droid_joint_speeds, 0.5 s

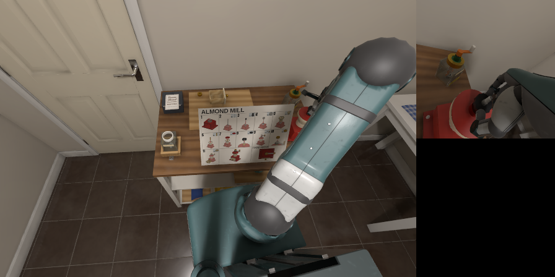R joints 50 36 106 0 8, 462 -443 1040, 8 4 -100, 55 -83 1, 19, tips 18 22 107, 17 69 107, 6 44 67. Torso joints 766. Base. Head -12 58. Camera 6 159 1703, 51 -10 -85, -20 -98 0

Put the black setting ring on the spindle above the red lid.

[0.00, 0.00, 0.01, 0.00, 0.00, 0.34, -0.004, -0.067, 0.037, -0.004, 0.074, 0.038, 0.000, 0.000, 0.013, 0.000, 0.000, 0.000, 0.000, 0.00, 0.00]
